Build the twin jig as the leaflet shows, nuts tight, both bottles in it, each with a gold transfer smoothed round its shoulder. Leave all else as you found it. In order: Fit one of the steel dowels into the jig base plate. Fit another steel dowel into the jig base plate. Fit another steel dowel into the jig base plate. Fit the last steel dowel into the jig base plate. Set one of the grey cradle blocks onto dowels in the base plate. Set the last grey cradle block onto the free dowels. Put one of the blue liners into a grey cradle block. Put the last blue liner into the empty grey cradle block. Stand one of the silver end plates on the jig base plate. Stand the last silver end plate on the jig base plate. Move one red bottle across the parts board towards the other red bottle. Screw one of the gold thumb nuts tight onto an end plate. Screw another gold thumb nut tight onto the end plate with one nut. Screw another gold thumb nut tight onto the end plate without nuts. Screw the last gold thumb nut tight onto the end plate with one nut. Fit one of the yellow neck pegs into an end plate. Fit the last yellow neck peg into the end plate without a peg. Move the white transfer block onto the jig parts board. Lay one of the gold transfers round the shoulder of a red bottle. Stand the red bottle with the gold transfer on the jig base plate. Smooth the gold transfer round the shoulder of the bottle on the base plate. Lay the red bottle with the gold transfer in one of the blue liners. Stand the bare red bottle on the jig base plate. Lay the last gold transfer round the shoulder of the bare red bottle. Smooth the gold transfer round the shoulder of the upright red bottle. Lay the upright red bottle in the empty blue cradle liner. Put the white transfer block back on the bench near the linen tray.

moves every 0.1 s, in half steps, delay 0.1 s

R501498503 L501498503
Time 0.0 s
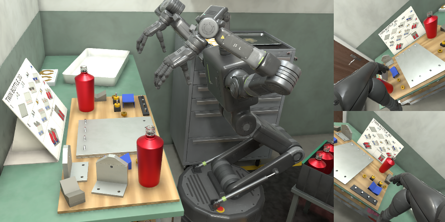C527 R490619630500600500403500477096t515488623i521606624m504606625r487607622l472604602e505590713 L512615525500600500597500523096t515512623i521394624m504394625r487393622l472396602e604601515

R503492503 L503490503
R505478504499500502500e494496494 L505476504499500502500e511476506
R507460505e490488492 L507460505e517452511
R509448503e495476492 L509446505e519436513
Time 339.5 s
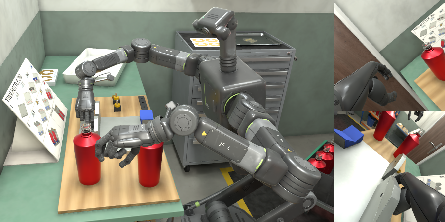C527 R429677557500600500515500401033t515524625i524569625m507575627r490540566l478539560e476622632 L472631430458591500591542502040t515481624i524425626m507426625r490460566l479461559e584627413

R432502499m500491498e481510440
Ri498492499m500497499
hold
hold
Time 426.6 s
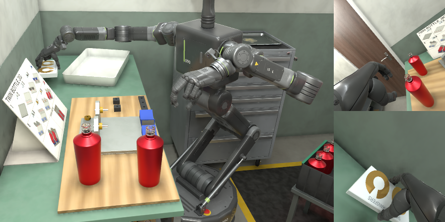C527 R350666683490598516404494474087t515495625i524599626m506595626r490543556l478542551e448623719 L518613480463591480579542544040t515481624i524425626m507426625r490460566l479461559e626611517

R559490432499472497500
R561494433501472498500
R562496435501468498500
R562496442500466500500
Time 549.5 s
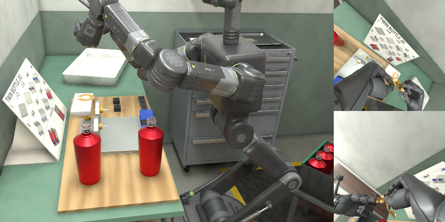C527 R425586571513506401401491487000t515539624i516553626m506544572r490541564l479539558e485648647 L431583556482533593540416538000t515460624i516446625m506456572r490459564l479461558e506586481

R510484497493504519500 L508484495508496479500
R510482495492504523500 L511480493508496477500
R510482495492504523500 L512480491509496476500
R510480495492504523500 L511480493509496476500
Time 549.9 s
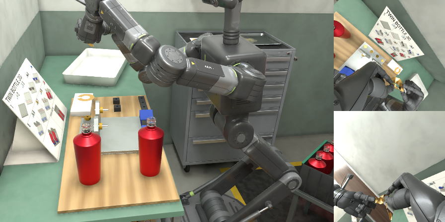C527 R427583571509503400404475491000t515539624i516553626m506544572r490541564l479539558e486652645 L433580555485530594525409533000t515460624i516446625m506456572r490459564l479461558e505584485

R510480495491504524500 L509480493511496474500
R510482495491504524500 L511480493511496474500
R510482497490504522500 L512482491509496476500
R510480497491502520500 L511482493508496477500
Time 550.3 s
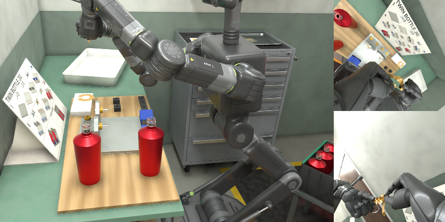C527 R428579570506498400409459495000t515539624i516553626m506544572r490541564l479539558e487655642 L434576553487526596506404527000t515460624i516446625m506456572r490459564l479461558e504581490

R510482495492502521500 L509482493508496477500
R510486497493504519500 L508484495508498479500
R508488496495504515500 L510486495506498483500
R508488496495502513500 L508490495505498487500
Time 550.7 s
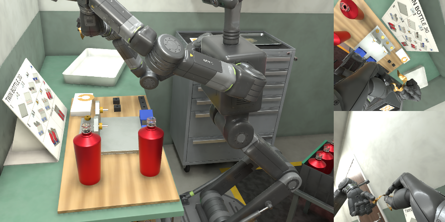C527 R429576570504493400415447500000t515539624i516553625m506544572r490541564l479539558e488657639 L436573552488522597491403521000t515460624i516446625m506456572r490459564l479461558e504579494

R507488498496500511500 L506490496504498489500
R505492498497500508500 L505492498503498492500
L506494500501498496500
R503496499499500502500 L505498498501500498500
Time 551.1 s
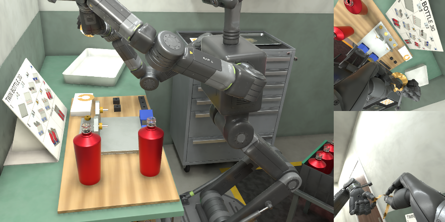C527 R430575569505491400419442501000t515539624i516553625m506544572r490541564l479539558e488657638 L436572552488521597484403519000t515460624i516446625m506456572r490459564l479461558e504577497

hold
hold
hold
hold
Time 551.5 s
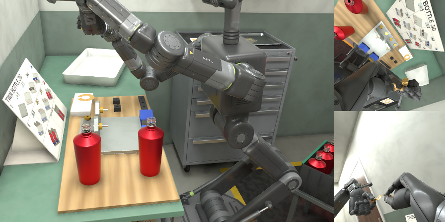C527 R430574569505491400419442501000t515539624i516553625m506544572r490541564l479539558e488657638 L436572552489521597484403519000t515460624i516446625m506456572r490459564l479461558e504577497

R505498498
hold
hold
hold
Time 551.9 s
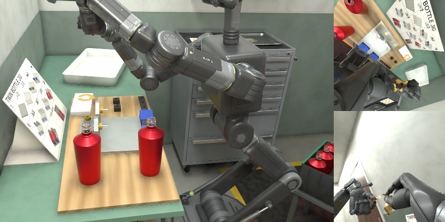C527 R430575569505491400419442501000t515539624i516553625m506544572r490541564l479539558e488657638 L436572552489521597484403519000t515460624i516446625m506456572r490459564l479461558e504577497

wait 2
L504498501
Lt500501500i500499500r500500501l500500501
L501498503t500504500i500495500m500500501r500500502
L501498503t500508500i499492500m500500502l500500502
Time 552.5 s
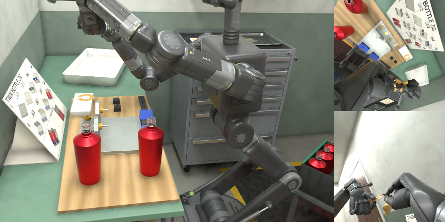C527 R430575569505491400419442501000t515539624i516553625m506544572r490541564l479539558e488657638 L436572552489521597484403519000t515461624i516445625m506456573r490459565l479461558e504577497

hold
L504498501
R503496497
hold
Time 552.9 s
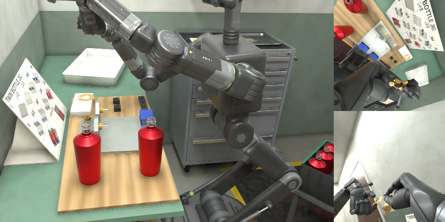C527 R430574569505491400419442501000t515539624i516553625m506544572r490541564l479539558e488657638 L436572553489521597484403519006t515468624i516439625m506456574r490459566l479461560e504577498

hold
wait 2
L505496485
L510494472
L510492465
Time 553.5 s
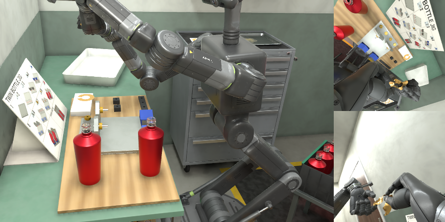C527 R430574569505491400419442501000t515539624i516553625m506544572r490541564l479539558e488657638 L436571551489521597484403519006t515468624i516438625m506456574r490459566l479461560e504577496

L512492466
L512492468
L510492472
L507496481
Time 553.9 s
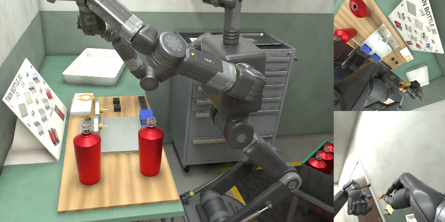C527 R430574569505491400419442501000t515539624i516553625m506544572r490541564l479539558e488657638 L438570544489521597484403519006t515468624i516438625m506456574r490459566l479461560e505577492

hold
L504498499
hold
hold
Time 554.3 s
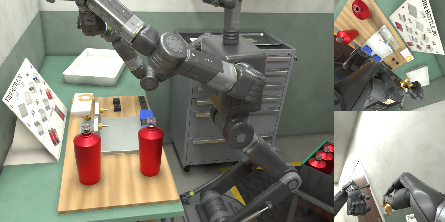C527 R430574569505491400419442501000t515539624i516553625m506544572r490541564l479539558e488657638 L438570543489521597484403519006t515468624i516438625m506456574r490459566l479461560e505577492

hold
hold
hold
hold
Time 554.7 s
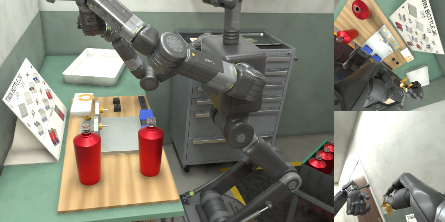C527 R430574569505491400419442501000t515539624i516553625m506544572r490541564l479539558e488657638 L438570543489521597484403519006t515468624i516438625m506456574r490459566l479461560e505577492

R504498501502502501500 L503500499499500502500
R502498501506502500500 L503500499500502506500
R502498501509502499500 L504502499499502508500e504502484
R502496501511502498500 L504502499496502511500
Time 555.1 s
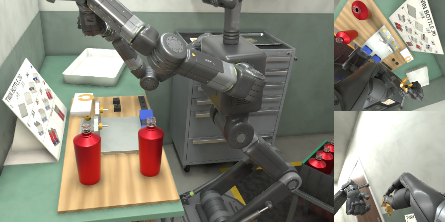C527 R430575569504494400419442501000t515539624i516553625m506544572r490541564l479539558e487656639 L438570543489521597487403519006t515468624i516438625m506456574r490459566l479461560e506578490

R502498501514504497500 L503504499495504513500
R502498501516506497500 L502504501496506516500
R499498502518506498500 L502506501496506518500
R499498502522506497500 L503506499494506521500
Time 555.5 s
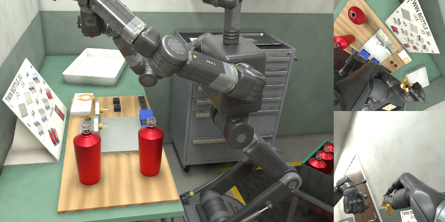C527 R430575570500504400418443497000t515539624i516553625m506544572r490541564l479539558e486652643 L438571543490523597497403523006t515468624i516438625m506456574r490459566l479461560e507579486

R499498502525506496500 L504506499494506523500
R501498503527506495500 L503506499493506525500
R499498502527508495500 L503508499492508527500
R499498502529508496500 L503510499492510529500
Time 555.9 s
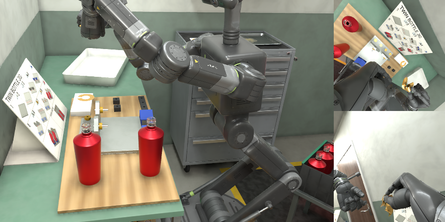C527 R429576570496523403416447491000t515539624i516553625m506544572r490541564l479539558e483644648 L438573543490526596515405527006t515468624i516438625m506456574r490459566l479461560e508582480

R497498501531508496500 L503510499493510531500
R497496501532508495500 L503508499493508531500
R497498501534510493500 L503510499490508533500
R498498499536510494500 L504510501490510535500
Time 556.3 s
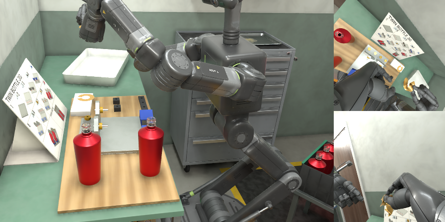C527 R427577571492544411413453485000t515539624i516553625m506544572r490541564l479539558e479632651 L438576543490530595538413531006t515468624i516438625m506456574r490459566l479461560e510586474

R497500501536510496500 L502512501491510535500e511518470
R497500501536510496500 L503510499491510535500
R498500499536510494500 L503510499490510535500
R496500499536510494500 L503512499490510535500
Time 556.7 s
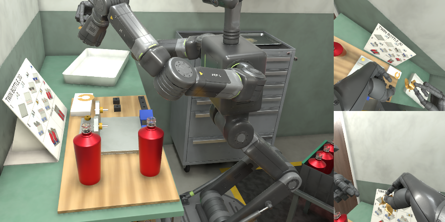C527 R426578572488566426410461480000t515539624i516553625m506544572r490541564l479539558e477620651 L438579543489534593561428533006t515468624i516438625m506456574r490459566l479461560e512591468

R496500499536510494500 L503510499492510533500
R496500499534510493500 L504512501492510533500
R497498497534508495500 L504510501490510533500
R497500497534508495500 L504510501490510533500
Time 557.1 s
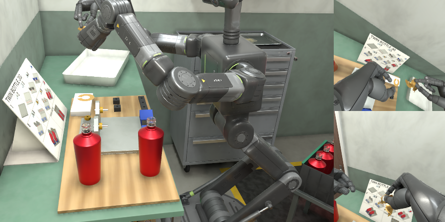C527 R425580573487583446407471478000t515539624i516553625m506544572r490541564l479539558e475608646 L438582543487538592579448532006t515468624i516438625m506456574r490459566l479461560e515596464

R498500499532508495500 L503510499491510531500
R498502499529508496500 L502510501492508529500
R498502499529508496500 L502508501494508528500
R496502499527508497500 L504506501495508526500
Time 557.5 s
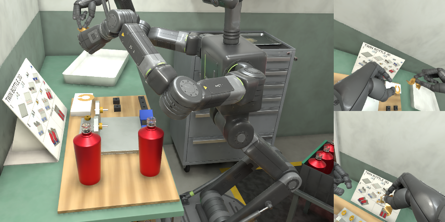C527 R424581573488594467405480478000t515539624i516553625m506544572r490541564l479539558e474599641 L438585543485541590590469529006t515468624i516438625m506456574r490459566l479461560e517601460

R496500499525508496500 L502508501493508525500e512516485
R498500499523506496500 L502506501494506523500
R498500499520506497500 L502506501495506519500
R500500500518504498500 L504504501496504516500
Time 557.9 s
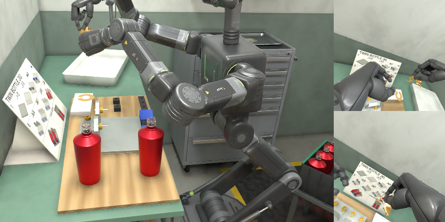C527 R423582573490598485403487480000t515539624i516553625m506544572r490541564l479539558e474593636 L438586543482542589596487525006t515468624i516438625m506456574r490459566l479461560e519604458

R500500500515504499500 L504504501495504515500
R500500500513504498500 L503502503495504513500
R500500500509502499500 L501502503498502510500
R500500500506502500500 L502500501500502506500
